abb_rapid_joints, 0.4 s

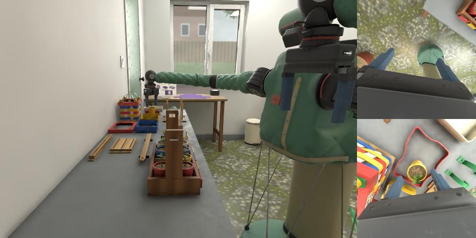R joints 126 95 -121 93 -93 95 -121, 568 -834 85, 0 0 -100, -87 -50 0, 72. L joints 109 82 -81 135 -68 107 -124, 472 396 270, 0 0 -100, 0 -100 0, 110. Torso joints 530. Base. Camera 850 718 351, -29 -93 -23, -95 30 1
T_ROB_R: MoveAbsJ [126.1,95.4,-120.8,93.3,-92.9,94.8,-121.4], vmax, fine, tool0;
T_ROB_R: g_MoveTo 72.0;
T_ROB_L: MoveAbsJ [108.9,81.8,-81.5,134.7,-68.5,106.9,-123.6], vmax, fine, tool0;
T_ROB_L: g_MoveTo 110.0;
Set_torso [530.0];
Set_base [0.0,0.0,0.0];

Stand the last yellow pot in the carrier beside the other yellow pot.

T_ROB_R: MoveAbsJ [124.0,95.6,-121.5,93.4,-92.9,92.2,-121.4], vmax, fine, tool0;
